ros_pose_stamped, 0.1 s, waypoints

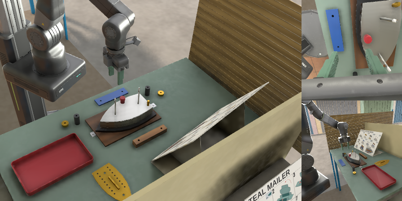R 452 -50 163, 0 0 -100, 91 -42 0, 54. Base. Camera 1009 -903 1036, -30 65 -70, 87 48 7
pose: {position: {x: 0.4524, y: -0.0501, z: 0.1627}, orientation: {x: -0.842, y: -0.539, z: 0.000, w: 0.001}}
gripper: {position: 0.0538}
base: {forward: 0.0000, left: 0.0000, turn_left: 0.000}

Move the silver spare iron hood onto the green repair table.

pose: {position: {x: 0.4696, y: -0.0567, z: 0.1808}, orientation: {x: -0.843, y: -0.539, z: 0.001, w: 0.000}}
base: {forward: 0.0003, left: 0.0000, turn_left: -0.001}
